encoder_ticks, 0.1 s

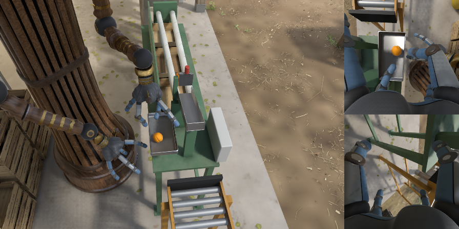R joints 86 22 -139 68 -25 -18 95, 515 -96 -12, 59 28 -75, 80 -34 50, 195, tips 0 -110 179, 109 0 179, 0 109 179, -109 0 179. L joints -5 -4 -16 110 6 -84 113, 568 19 281, 33 -25 -91, 0 -96 26, 56, tips 0 38 179, 146 0 157, 0 -38 179, -146 0 157. Torso joints 651. Camera 1063 -503 1221, -36 50 -78, 79 62 3
3032,2296,468,2826,1764,1846,3134,195,0,-110,179,109,0,179,0,109,179,-109,0,179,1996,2008,1871,3302,2119,1097,3336,56,0,38,179,146,0,157,0,-38,179,-146,0,157,651

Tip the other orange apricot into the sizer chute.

3031,2296,468,2825,1764,1846,3134,195,0,-110,179,109,0,179,0,109,179,-109,0,179,2008,2029,1886,3234,2153,1116,3264,56,0,38,179,145,0,158,0,-37,178,-145,0,158,651
